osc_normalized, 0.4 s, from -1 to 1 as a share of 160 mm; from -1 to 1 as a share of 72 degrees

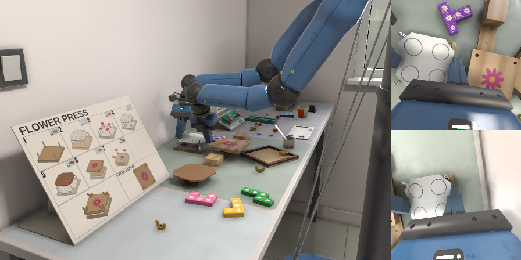R 634 -119 44, 13 45 -88, 96 -26 0, 0. L 505 -92 43, -13 -45 -88, -96 27 0, 0. Base. Camera 300 1164 443, 19 -94 -27, -98 -20 -2

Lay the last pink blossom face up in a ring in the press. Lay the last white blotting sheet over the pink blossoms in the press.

[0.019, -0.007, -0.051, 0.000, 0.000, 0.000, 1.00, -0.020, 0.005, -0.049, 0.000, 0.000, 0.000, 1.00, 0.000, 0.000, 0.000]
